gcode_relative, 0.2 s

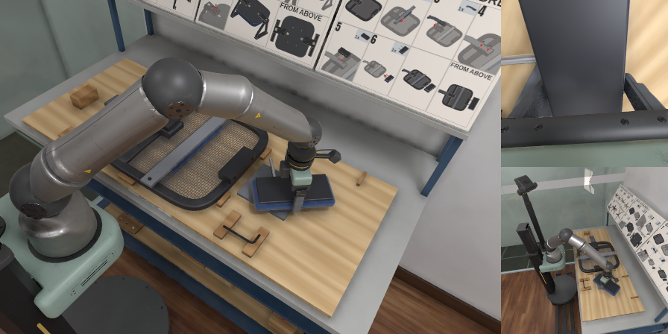R 481 -376 800, 0 -1 -100, -77 -64 0, 100. Base. Camera -154 -607 1628, 58 34 -74, 55 -83 5

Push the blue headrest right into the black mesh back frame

G91 G1 X-0.3 Y8.5 Z0.1 A0.4 B0.0 C14.9 S80.0
